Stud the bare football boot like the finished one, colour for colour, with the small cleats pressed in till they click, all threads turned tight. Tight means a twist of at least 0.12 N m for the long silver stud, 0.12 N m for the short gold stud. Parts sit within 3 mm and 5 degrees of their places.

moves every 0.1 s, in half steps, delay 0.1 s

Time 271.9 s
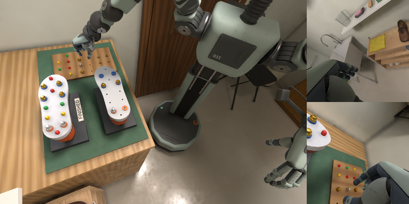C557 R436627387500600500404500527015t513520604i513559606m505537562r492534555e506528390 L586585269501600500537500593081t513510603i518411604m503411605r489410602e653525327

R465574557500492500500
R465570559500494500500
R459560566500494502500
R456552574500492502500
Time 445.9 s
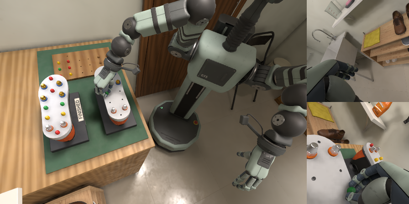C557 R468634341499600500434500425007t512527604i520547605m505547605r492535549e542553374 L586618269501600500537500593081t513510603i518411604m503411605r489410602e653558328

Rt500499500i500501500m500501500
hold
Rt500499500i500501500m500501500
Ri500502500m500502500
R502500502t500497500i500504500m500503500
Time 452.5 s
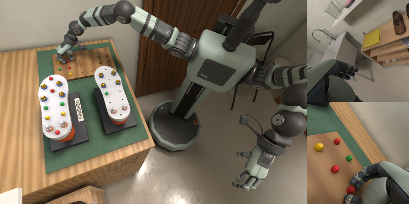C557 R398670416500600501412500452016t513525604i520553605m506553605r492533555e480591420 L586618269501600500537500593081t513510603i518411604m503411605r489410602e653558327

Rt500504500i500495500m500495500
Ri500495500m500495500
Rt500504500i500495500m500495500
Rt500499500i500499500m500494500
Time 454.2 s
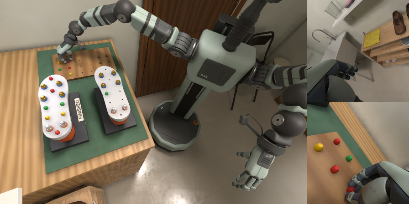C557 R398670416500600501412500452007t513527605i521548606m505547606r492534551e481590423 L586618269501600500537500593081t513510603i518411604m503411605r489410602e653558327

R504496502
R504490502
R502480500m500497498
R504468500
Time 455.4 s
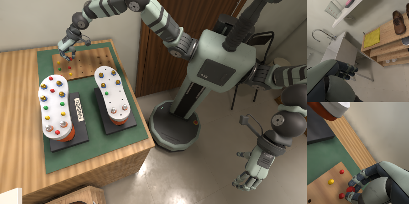C557 R417645396499600501412500452007t513528605i521548606m505547605r492535549e496565405 L586618269501600500537500593081t513510603i518411604m503411605r489410602e653558327

R559434439
R555428443i499496498
R554424445
R556424445
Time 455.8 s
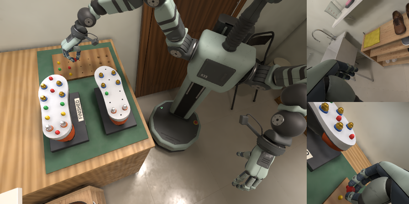C557 R428630382499600501412500453007t513527605i520548605m505547605r492535549e512555396 L586618269501600500537500593081t513510603i518411604m503411605r489410602e653558328

R559432441
R565452432e570476474
R570472426
R572486424
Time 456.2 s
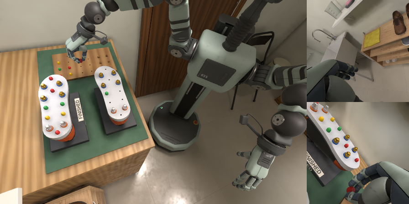C557 R443621367499600501412500453007t513527605i520548605m505547605r492535549e528549390 L586618269501600500537500593081t513510603i518411604m503411605r489410602e652558328

R574494422
R574498422
R572500424
R574498424
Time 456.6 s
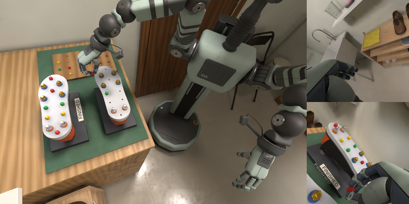C557 R457621351499600501412500452007t513527605i520548605m505547605r492535549e542549382 L586618269501600500537500593081t513510603i518411604m503411605r489410602e652558328

R574498424
R574498422
R572500422e545510488
R572500422e531500505
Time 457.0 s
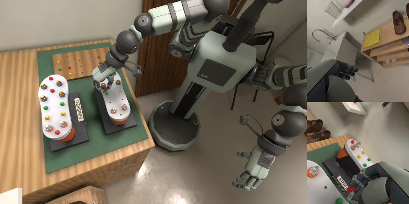C557 R473621333500600501412500452007t513527605i520548605m505547605r492535549e555552377 L586618269501600500537500593081t513510603i518411604m503411605r489410602e653558328

R568502428e517496511
R555516441e504498502
R541530456498500500500e492502495
R520536476e482500496
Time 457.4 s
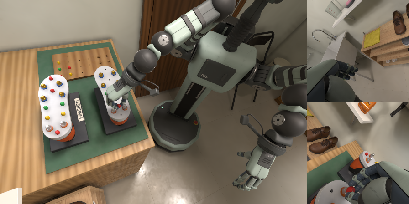C557 R486626318500600500412500452007t513527605i520548605m505547605r492535549e557551378 L586618269501600500537500593081t513510603i518411604m503411605r489410602e653558328

R505534494e476500498
R500524502e478500498
R500514504e486500497
R502506504e492500497
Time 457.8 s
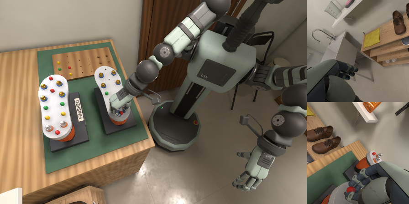C557 R486631318500600500412500452007t513527605i520548605m505547605r492535549e553551379 L586618269501600500537500593081t513510603i518411604m503411605r489410602e653558328

Re494500497
hold
hold
hold
hold
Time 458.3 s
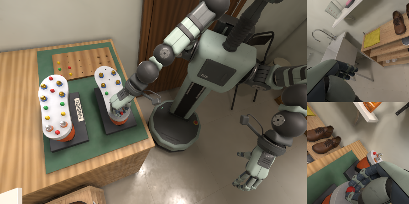C557 R486631318500600500412500452007t513527605i520548605m505547605r492535549e553551379 L586618269501600500537500593081t513510603i518411604m503411605r489410602e653558328

R498500504t502507498i499496499m500498499
hold
hold
hold
R498502504
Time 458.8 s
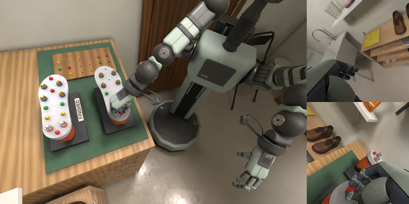C557 R486631318500600500412500452007t514528604i521548605m506547605r492535549e553551379 L586618269501600500537500593081t513510603i518411604m503411605r489410602e653558328

R498504504
R498506504
R500508502
R500508502
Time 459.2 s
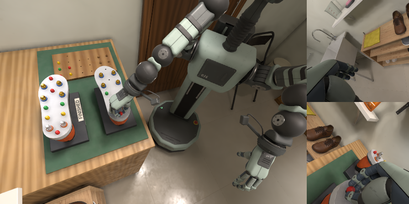C557 R485633319500600500412500452007t514528604i521548605m506547605r492535549e552551378 L586618269501600500537500593081t513510603i518411604m503411605r489410602e653558328

R500506502
R500504502
hold
hold
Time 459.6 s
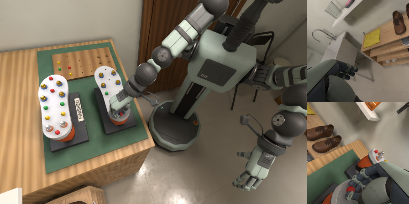C557 R485634319500600500412500452007t514528604i521548605m506547605r492535549e552551378 L586618269501600500537500593081t513510603i518411604m503411605r489410602e653558328

R500500502t500505498i499497499
R500502502t500502500i500499500m500499500
Rt500499500i500501500m500501500
hold
Rt500499500i500501500m500501500
Ri500501500m500502500
Rt500497500i500504500m500504500
Rt500493500i500509500m500509500r500499502
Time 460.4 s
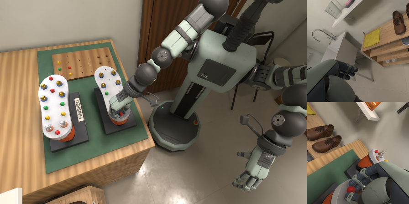C557 R485634319500600500412500452011t513526605i521550606m506550605r492535549e552551377 L586618269501600500537500593081t513510603i518411604m503411605r489410602e653558327

R502494502t500491500r500499504
R502490502t500492500i499505500r500499504
R500484502t499498500r500499504
R500482504t499502500
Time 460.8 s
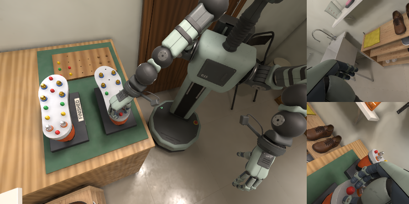C557 R486633319500600500412500452027t513518605i520558606m506557605r492534553e552551378 L586618269501600500537500593081t513510603i518411604m503411605r489410602e653558328

R500486504t500504500
Rt500503500
hold
hold
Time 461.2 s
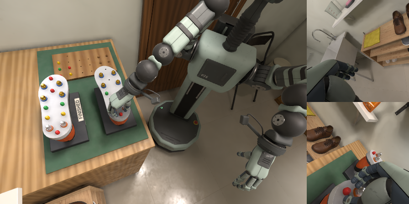C557 R485631319500600500412500452024t513521605i520558606m506558605r492534555e553550379 L586618269501600500537500593081t513510603i518411604m503411605r489410602e653558328

R500482502
R495464508
R478464528500498500500
R458472548500496500500
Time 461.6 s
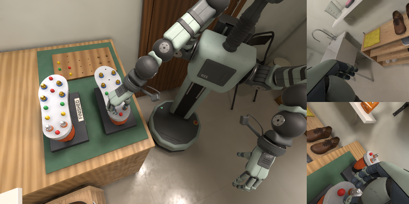C557 R482625322500600500413500452024t513521605i520558606m506558605r492534555e552549382 L586618269500600500537500593081t513510603i518411604m503411605r489410602e653558328

R441486563500494500500
R430496574500494500500
R428500576500494500500
R428500576500494500500e461500513
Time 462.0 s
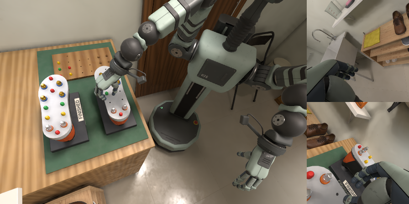C557 R469623336500600500414500448024t513521605i520558606m506558605r492534555e543546390 L586618269501600500537500593081t513510603i518411604m503411605r489410602e653558328

R430500576500494500500e469508493
R430498576500494500500e465510485
R430498576500494500500e455512486
R428500576500496500500e447516488
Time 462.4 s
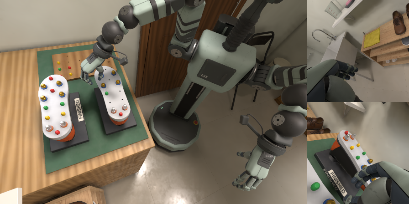C557 R453623353500600500417500444024t513521605i520558606m506558605r492534555e535548389 L586618269501600500537500593081t513510603i518411604m503411605r489410602e653558328

R428500578500496500500e439518495
R430500578500494500500e433516516
R430506576500494502500
R432518574500494502500
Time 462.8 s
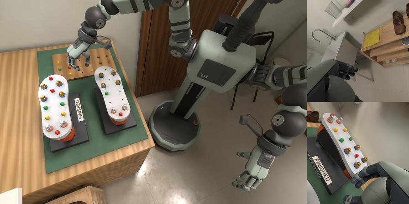C557 R437624370500600501419500441024t513521605i520558606m506558605r492534555e520551392 L586618269501600500537500593081t513510603i518411604m503411605r489410602e653558328

R438534569500494500500
R441550563500496500500
R445558559500496500500
R447562557500494502500
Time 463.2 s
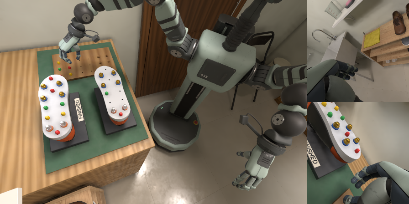C557 R423634384500600501422501438024t513521605i520558606m506558605r492534555e504559402 L586618269501600500537500593081t513510603i518411604m503411605r489410602e653558328

R449564556500494502500
R449564556500494500500
R449566556500494500500
R452568554498496502500
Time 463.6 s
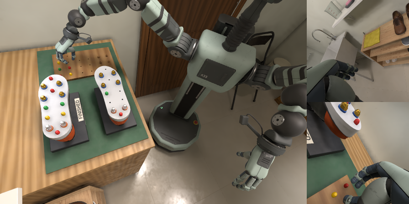C557 R411649397500600501425501434024t513521605i520558606m506558605r492534555e490572412 L586618269501600500537500593081t513510603i518411604m503411605r489410602e653558328

R461564543498496502500
R473556532500496502500
R484542519
R493530509500498500500
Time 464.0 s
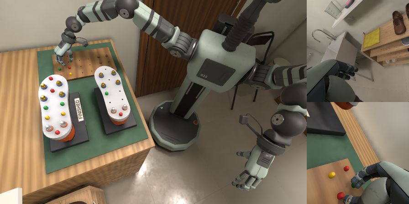C557 R403663404500600501427500432024t513521605i520558606m506558605r492534555e482585419 L586618269501600500537500593081t513510603i518411604m503411605r489410602e653558327

R500520504
R502514502
R504506502
hold
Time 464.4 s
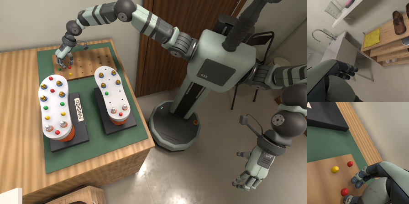C557 R403666405500600501427500431024t513521605i520558606m506558605r492534555e481588420 L586618269501600500537500593081t513510603i518411604m503411605r489410602e653558327

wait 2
R502498500
hold
R502502502
R502510502
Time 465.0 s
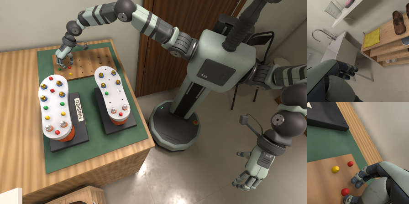C557 R403666405500600501427500431024t513521605i520558606m506558605r492534555e481588420 L586618269501600500537500593081t513510603i518411604m503411605r489410602e653558327

R504514500
R504514500
R504510500
R502506502
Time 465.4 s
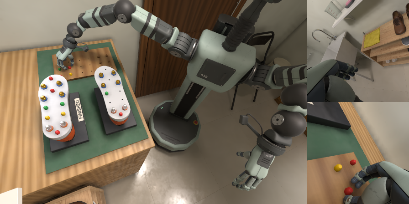C557 R403670404500600501427501431024t513521605i520558606m506558605r492534555e480590419 L586618269501600500537500593081t513510603i518411604m503411605r489410602e653558327

R502504502
hold
hold
Rt500502500i500498500m500498500
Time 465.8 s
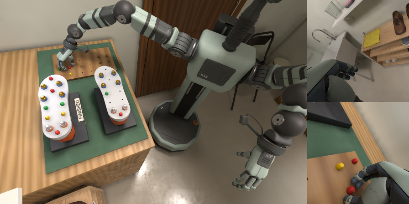C557 R403670405500600501427500431024t513521605i520558605m506557605r492534555e480591420 L586618269501600500537500593081t513510603i518411604m503411605r489410602e653558327

Rt500505500i500494500m500495500
hold
Rt500506500i500494500m500495500
Rt500506500i500494500m500495500
Rt500506500i500494500m500495500
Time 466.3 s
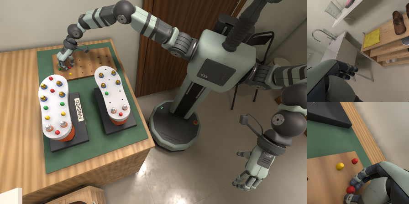C557 R403670405500600501427501431015t513524605i520551606m506552605r492534555e480591420 L586618269501600500537500593081t513510603i518411604m503411605r489410602e653558327

Rt500508499i500494500m500495500
Rt500504499i500498499m500494500
Rt500503499m500494500
Rt500506499i499496499m500499499
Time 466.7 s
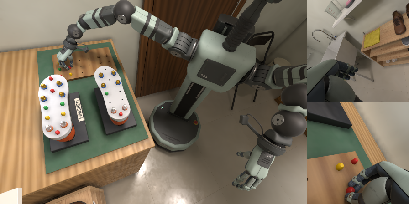C557 R403670404500600501427501431008t512526605i520548606m506547606r492534555e480591420 L586618269501600500537500593081t513510603i518411604m503411605r489410602e653558327

Rt501511497i499494499m499498498r500501499
Rm499499498r500500498
Rr500500497
Rm500497499
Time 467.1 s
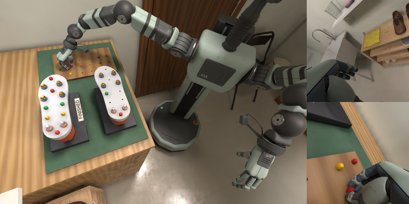C557 R403670404500600501427500431007t512527605i520547606m505547605r492534553e480591420 L586618269501600500537500593081t513510603i518411604m503411605r489410602e653558327

hold
Rt501509498r500500498
hold
R504498502
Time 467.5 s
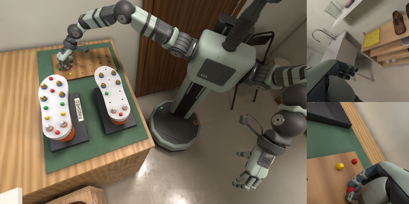C557 R403670404500600501427500431007t512527605i520547606m505547606r492534551e480591420 L586618269501600500537500593081t513510603i518411604m503411605r489410602e653558327

R504492502
R502482502i499494498r500501499
R502470500500502502500
R506460500 L504498502
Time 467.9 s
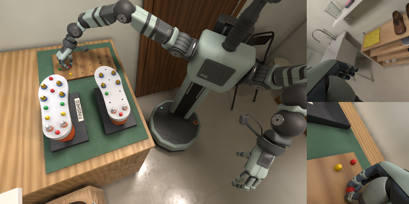C557 R403666404499600501427500432007t512527605i521547606m505547606r492535550e481588419 L586618269501600500537500593081t513510603i518411604m503411605r489410602e653558327

R517450493500502500500
R529442484500504500500
R544432472500506500500
R559426463500506500500
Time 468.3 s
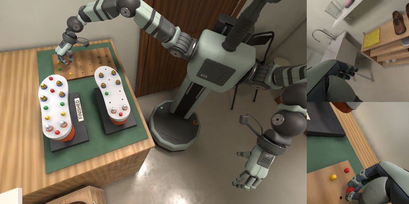C557 R408655401499600501425500434006t512527605i521547606m505547606r492535550e487576414 L586618269501600500537500593081t513510603i518411604m503411605r489410602e653558328

R567424460500506500500
R567426462500508498500e564434445
R561424463500508498500t502509498i498494498m500497498e563446443
R559422463500506500500e568450452
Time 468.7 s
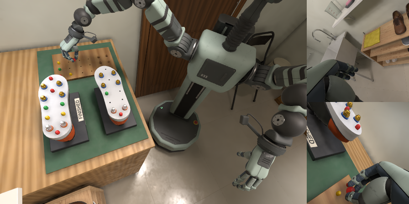C557 R422638392499600501421500438006t512527605i521547606m505547606r492535550e501561402 L586618269501600500537500593081t513510603i518411604m503411605r489410602e653558328

R561422463500506500500
R565426462500506498500e575464456
R573442456500506498500e577476441
R580462449500506500500e583482441
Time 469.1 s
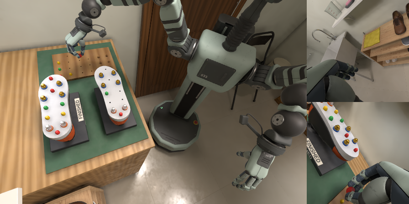C557 R436623382499600500418500442007t512527605i521547606m506547605r492535550e519552392 L586618269501600500537500593081t513510603i518411604m503411605r489410602e653558328

R584480445500506500500
R588494445500506500500
R588500445500508500500
R586502447500508498500
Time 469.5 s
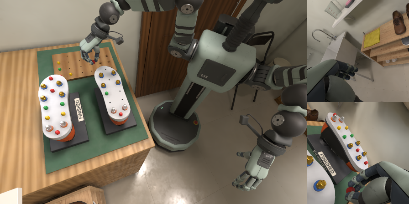C557 R455621369499600500415499447007t512527605i521547606m506547605r492535550e539550381 L586618269501600500537500593081t513510603i518411604m503411605r489410602e652558328

R573514456500506498500
R553526467500506500500
R531532481500506500500
R511530493500504500500
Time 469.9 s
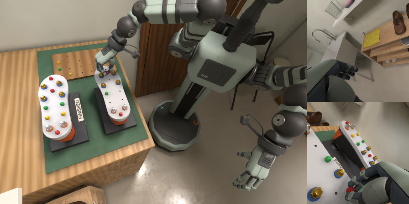C557 R467626361499600500413499451007t512527605i521547606m506547605r492535550e551553374 L586618269501600500537500593081t513510603i518411604m503411605r489410602e652558328

R502524500500502500500t503509497
R500516502
R500508504
R500502502500502500500
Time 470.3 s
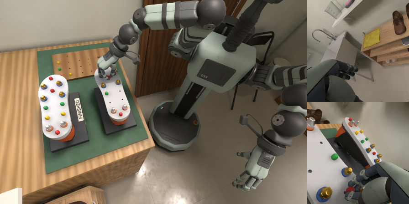C557 R467630361499600500412500452007t513527605i521547606m506547605r492535550e551554372 L586618269501600500537500593081t513510603i518411604m503411605r489410602e652558328

R502498502
R502498502500500500500
hold
R500502502
